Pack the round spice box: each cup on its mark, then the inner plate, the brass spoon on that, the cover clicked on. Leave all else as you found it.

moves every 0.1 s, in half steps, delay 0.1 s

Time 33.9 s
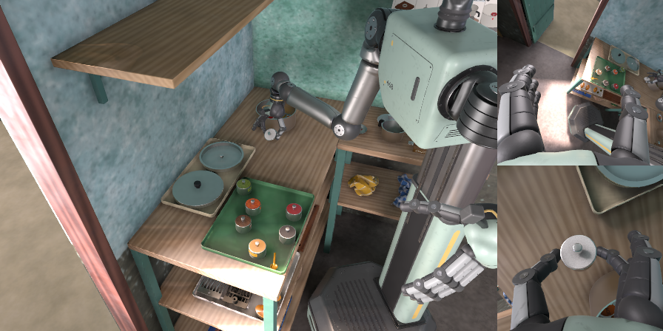C540 R518731579480596480428500569051t500462645i523578645m500531646r477585642e581684518 L564619341428563529515473595126t500576645i523426647m500426647r477426647e684600345

R515512480476514526500
R514518483476514526500
R512524488476514526500
R510526493478514525500
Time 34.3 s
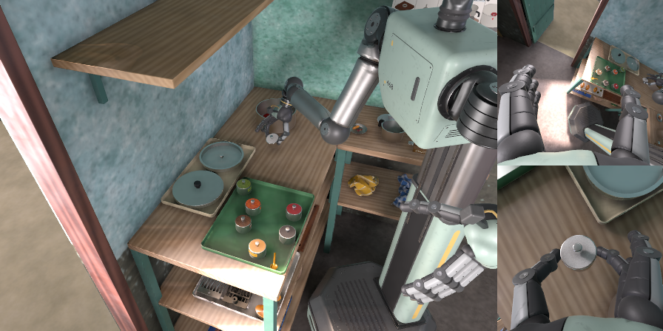C540 R520734573459585467436499576051t500462645i523578645m500531646r477583643e568678508 L564619341428563529515473595126t500576645i523426647m500426647r477426647e684600345

R507524497482512523500
R506518499486508517500
R504508500
hold
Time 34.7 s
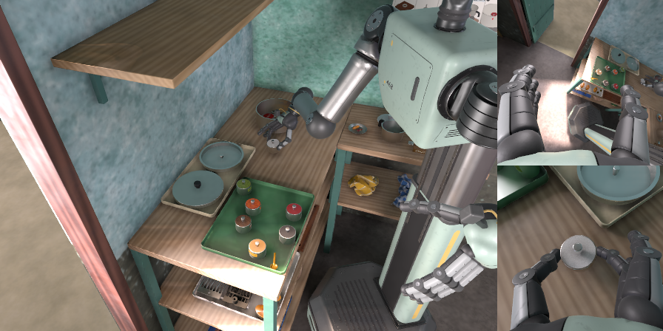C540 R520738572442571460443500582051t500462645i523578645m500531646r477583643e556673510 L564619341428563529515473595126t500576645i523426647m500426647r477426647e684600345

hold
hold
R501502502
R502506504500502500500
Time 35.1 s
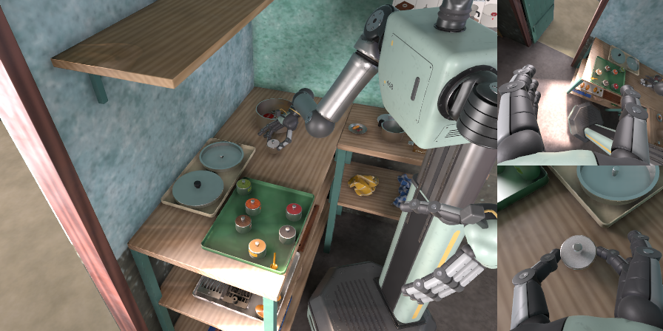C540 R521739571442571460443500582051t500462645i523578645m500531646r477583643e556673510 L564619341428563529515473595126t500576645i523426647m500426647r477426647e684600345

R502510504
R501510502
R501508502
R502508504
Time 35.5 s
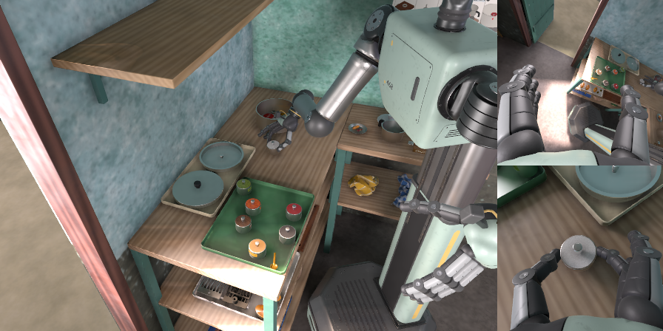C540 R520741572442571460443500582051t500462645i523578645m500531646r477583643e556673511 L564619341428563529515473595126t500576645i523426647m500426647r477426647e684600345

R503510501
R503496501
hold
hold
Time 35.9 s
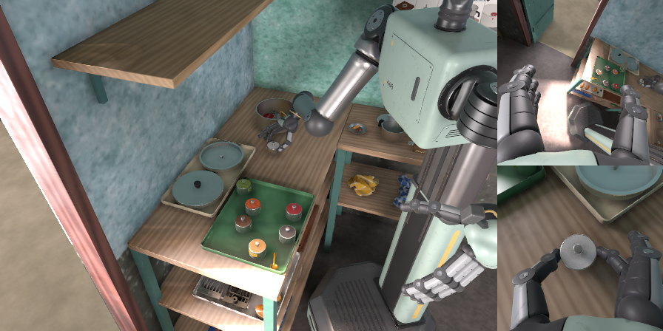C540 R521741572442571460444500583051t500462645i523578645m500532646r477583643e556673511 L564619341428563529515473595126t500576645i523426647m500426647r477426647e684600345

hold
hold
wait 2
Re506504504
Re514508507
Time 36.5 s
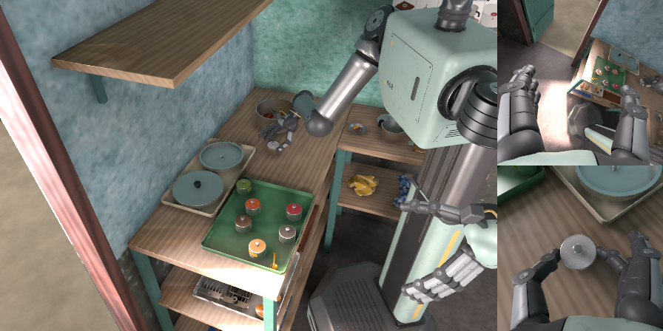C540 R520741572442571460444500583051t500462645i523578645m500532646r477583643e556673511 L564619341428563529515473595126t500576645i523426647m500426647r477426647e684600345

R501500502e515510509
Re516510511
Re516510512
Rt500505499m500493499r500499500
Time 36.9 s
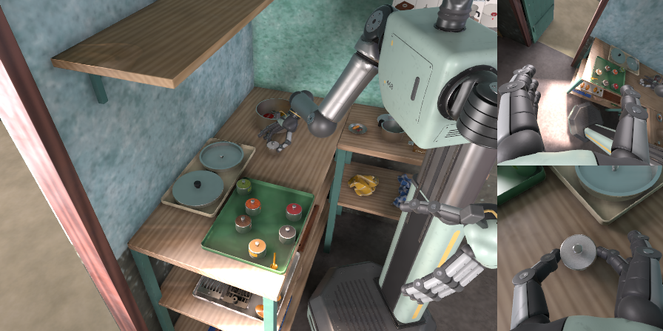C540 R520741572442571460444500583051t500462645i523578645m500532646r477583643e560675513 L564619341428563529515473595126t500576645i523426647m500426647r477426647e684600345

Rt500501500m500499500r500499500
R503500501t500499500m500501500r500501500
Rr500501500
R503498501t500499500
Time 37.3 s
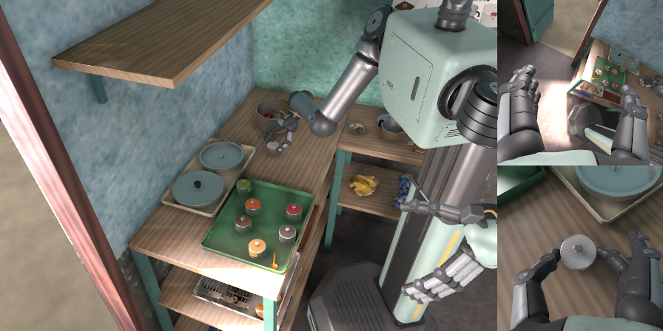C540 R520741572442571460444500583054t500461645i523578645m500533647r477583643e560675514 L564619341428563529515473595126t500576645i523426647m500426647r477426647e684600345

Rt500499500m500501500
R503496501t500495500m500504500
R501494502t500492500i500511494m500511500r500509494
R500488500t500490500i500514492m500512500r500510493
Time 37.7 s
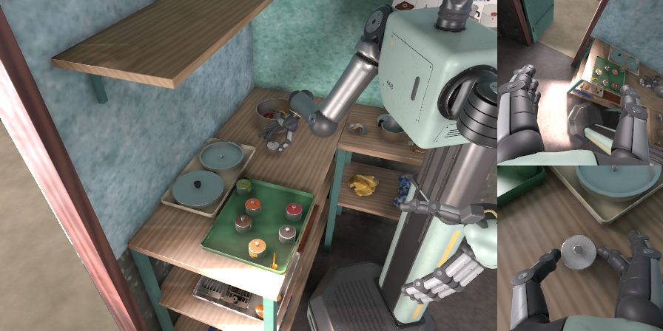C540 R520741572442571460444500583058t500459645i523578645m500535647r477583643e560675514 L564619341428563529515473595126t500576645i523426647m500426647r477426647e684600345

R499476498502500499500t500489500i500516491m500513500r500511493
R501468497506502493500t500492500i500513491r500512491
R501472497512506484500t500496500i500511491r500510492
R499478498518508477500i500508493
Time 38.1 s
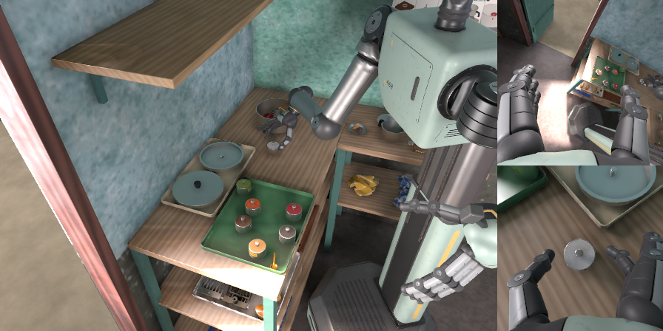C540 R520736571444575463445499583082t500449645i523596635m500549647r477597634e562676511 L564619341428563529515473595126t500576645i523426647m500426647r477426647e684600345

R497478499519510474500
R497480499518510472500
R497480499518510472500
R497480499518510472500
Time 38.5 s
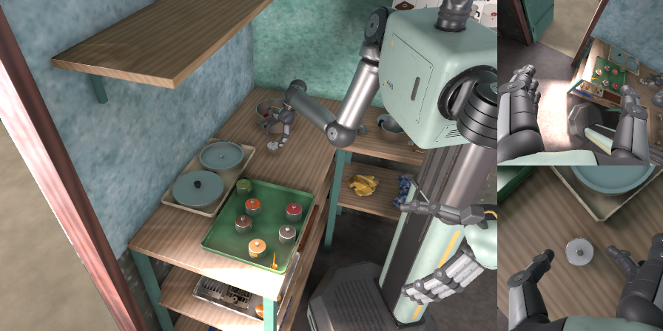C540 R520732571459589478450498587083t500449645i523602630m500550647r477598633e574680506 L564619341428563529515473595126t500576645i523426647m500426647r477426647e684600345

R495478498518510472500
R494480496517510473500
R496482495515510474500
R496484495514510472500
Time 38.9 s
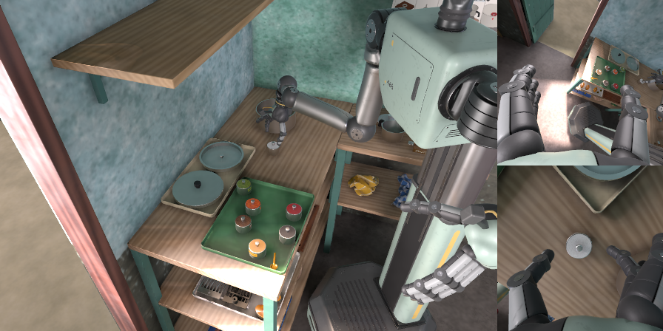C540 R520728571479597494457496590083t500449645i523602629m500550647r477598633e595686519 L564619341428563529515473595126t500576645i523426647m500426647r477426647e684600345

R496484495514512472500
R498486496513510475500e505476611
Re496484561
R500496500500502496500
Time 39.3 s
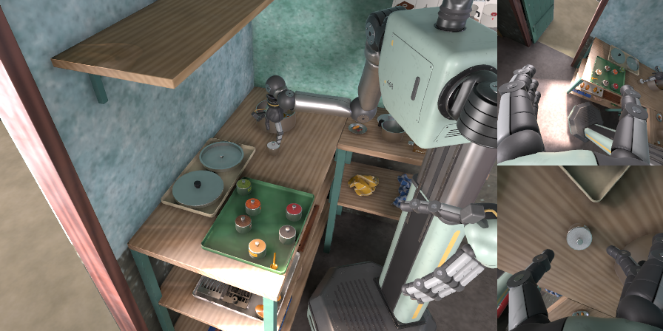C540 R520725570498600506462494592083t500449645i523602629m500550647r477598633e601682548 L564619341428563529515473595126t500576645i523426647m500426647r477426647e684600345

hold
hold
Rt500499500m500501500r500503497
R501500502t500494501i500494505m500506501r500498501
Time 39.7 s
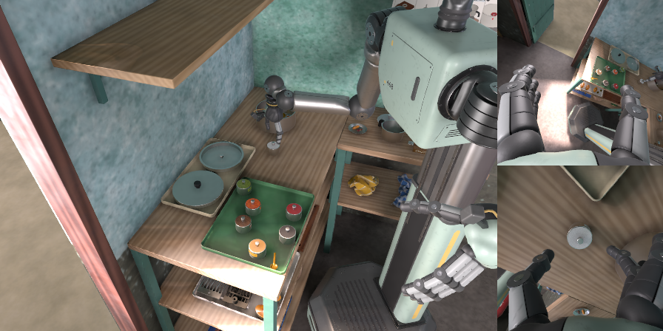C540 R520725570499600505463495593083t500449645i523602629m500550647r477598633e601682548 L564619341428563529515473595126t500576645i523426647m500426647r477426647e684600345

Rt500489502i500485511m500514501r500492506
Rt500481500i500476515m500519500r500485509
Rt500482499i500477513m500518499r500482509
Rt500487499r500486506
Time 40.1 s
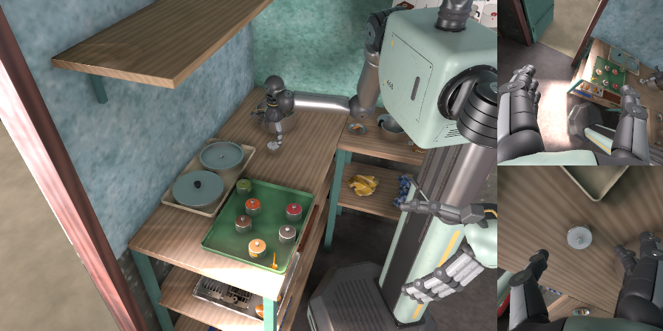C540 R519725570499600505463495593112t500436647i523585641m500565648r477585643e601682548 L564619341428563529515473595126t500576645i523426647m500426647r477426647e684600345

Rt500492499
hold
hold
R503496501t500502500i500496501m500497500r500497500
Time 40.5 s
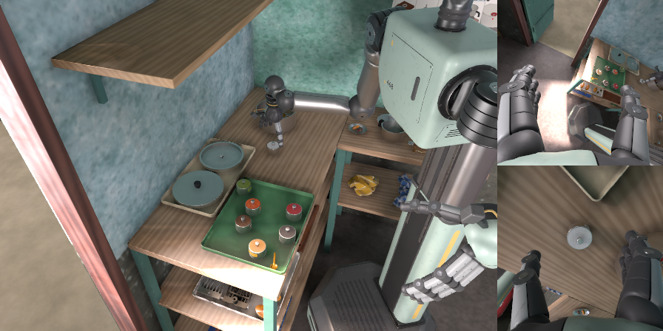C540 R519725570498600505463495593126t500425645i523575646m500574647r477574647e601682548 L564619341428563529515473595126t500576645i523426647m500426647r477426647e684600345

R503492501t500506500i500493501m500494500r500494500
R501488502t500509500i500490500m500491500r500491500
R501488502t500510500i500489500m500490500r500490500
R501486502500502500500t500509499i500490499m500489499r500489499
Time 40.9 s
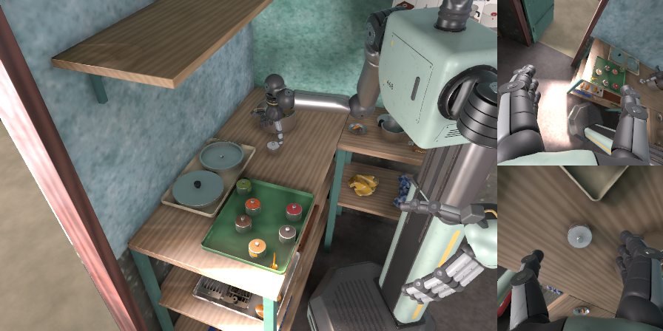C540 R519723570498600505463495593116t500432646i523566647m500566647r477566647e601681549 L564619341428563529515473595126t500576645i523426647m500426647r477426647e684600345

R503484501500504500500t500507499i500490499m500489499r500489499
R503480501t500506499i500490500m500489500r500490500
R501478502501504502500t500506499i500489500m500489500r500490500
R501476502t500507499i500489500m500489500r500489500
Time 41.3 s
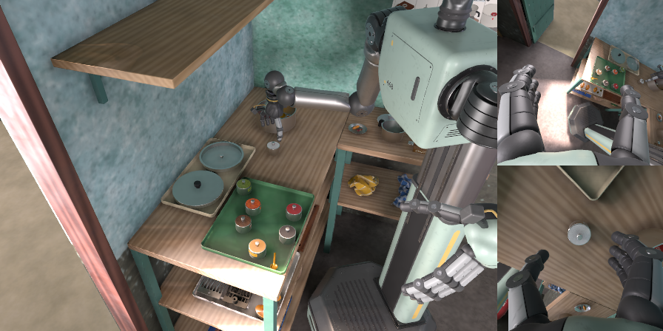C540 R520719570498600505465494593095t500440645i523554647m500553646r477553647e601680552 L564619341428563529515473595126t500576645i523426647m500426647r477426647e684600345

R503478501498504501500t500508500i500488500m500488500r500488500
R503486501498504501500t500509500i500488500m500488500r500488500
R503500501500506500500t500510500i500488500m500488500r500488500
R503514501500506500500t500510500i500488500m500488500r500488500
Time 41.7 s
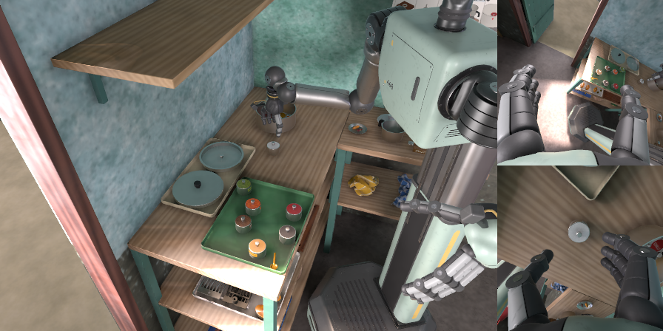C540 R520716570498600505468494594073t500448645i523540647m500539646r477540647e601679554 L564619341428563529515473595126t500576645i523426647m500426647r477426647e684600345

R501524502500504500500t500510500i500488500m500488500r500488500
R501528502500504500500t500510500i500488500m500488500r500488500
R502528499500506500500t500510500i500488500m500488500r500488500
R503526501t500511500i500495500m500495500r500495500
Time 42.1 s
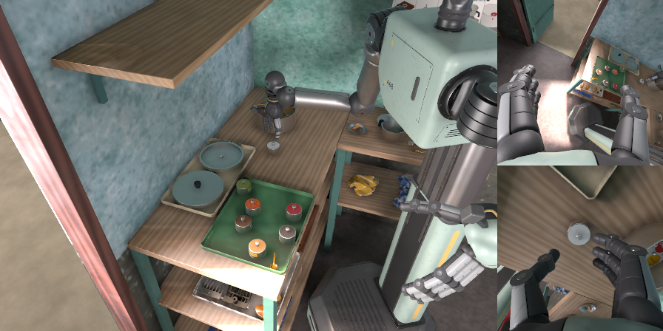C540 R520721570498600505471495596049t500459645i523526647m500525646r477526647e602680552 L564619341428563529515473595126t500576645i523426647m500426647r477426647e684600345

R501522502500504500500t500512500i500495500m500495500r500495500
R501520502t500512500i500497500r500497500
R501518502500504500500t500512500
R501518502t500502500m500498500
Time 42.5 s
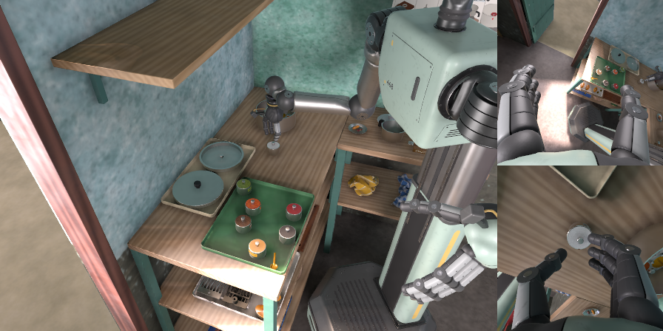C540 R520726570499600505474495596030t500471645i523520647m500520647r477520647e601682548 L564619341428563529515473595126t500576645i523426647m500426647r477426647e684600345

R501516502501502502500t500504498i500496499m500497499r500496499
R501512502501502502500t500502500i500499500m500500501r500499500
R503508501t500501500m500501500
R503506501t500503500i500499500m500499500r500499500
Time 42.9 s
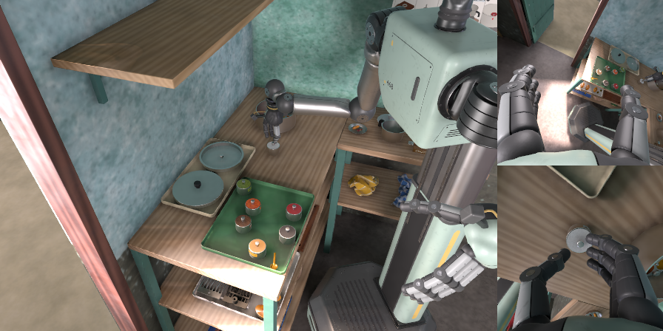C540 R520729570498600506476494597025t500476645i523518646m500518647r477518646e601683545 L564619341428563529515473595126t500576645i523426647m500426647r477426647e684600345

R503506501498502501500t500500501i500501500m500501500r500501500
R500504500t500503500
R500502500500500500500i500499500m500499500r500499500
R501500502t500501500i500501500m500501500r500501500
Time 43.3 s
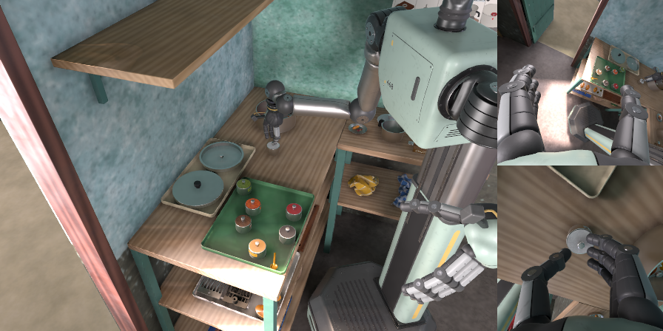C540 R520730570498600505477495597023t500478645i523518646m500519647r477518646e601683544 L564619341428563529515473595126t500576645i523426647m500426647r477426647e684600345

Rt500502500
Rm500501500
Rt500501500
hold
R501502502
R500506504
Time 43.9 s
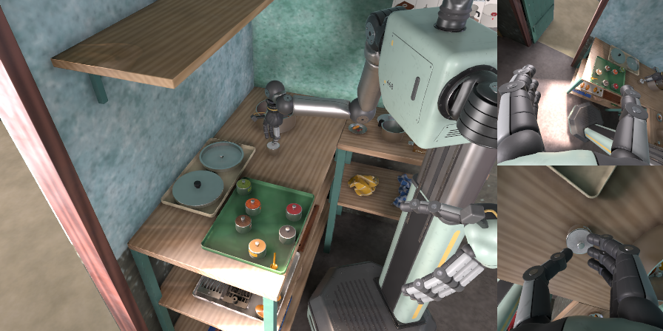C540 R520730570498600505476495597022t500479645i523519646m500519647r477519646e601683544 L564619341428563529515473595126t500576645i523426647m500426647r477426647e684600345

R500508504499500498500
R500510504
R500510504
R502510504
